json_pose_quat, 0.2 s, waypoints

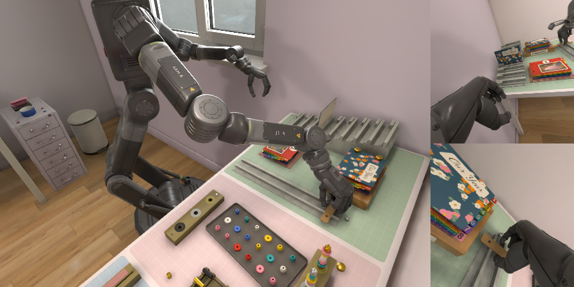R 440 -647 27, -13 -13 -98, 51 -86 5, 17, tips 15 24 124, 16 69 125, 7 44 74, -10 40 66, -21 39 59. L 492 -41 116, -6 -37 -93, -80 58 -18, 31, tips 15 -24 124, 21 -70 125, 4 -69 125, -12 -70 122, -28 -72 109. Base. Camera 1 -998 644, 21 77 -60, 95 -31 -7
{"right": {"position": [0.440, -0.647, 0.027], "rotation": [0.049, 0.961, 0.259, -0.079], "gripper": 0.017, "thumb": [0.015, 0.024, 0.124], "index": [0.016, 0.069, 0.125], "middle": [0.007, 0.044, 0.074], "ring": [-0.010, 0.040, 0.066], "little": [-0.021, 0.039, 0.059]}, "left": {"position": [0.492, -0.041, 0.116], "rotation": [0.113, 0.433, -0.881, 0.155], "gripper": 0.031, "thumb": [0.015, -0.024, 0.124], "index": [0.021, -0.070, 0.125], "middle": [0.004, -0.069, 0.125], "ring": [-0.012, -0.070, 0.122], "little": [-0.028, -0.072, 0.109]}, "base": [0.000, 0.000, 0.000]}

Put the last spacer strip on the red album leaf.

{"right": {"position": [0.440, -0.647, 0.022], "rotation": [0.049, 0.961, 0.259, -0.078], "middle": [0.007, 0.044, 0.075], "ring": [-0.010, 0.040, 0.065]}, "left": {"position": [0.491, -0.041, 0.116], "middle": [0.004, -0.070, 0.125]}}
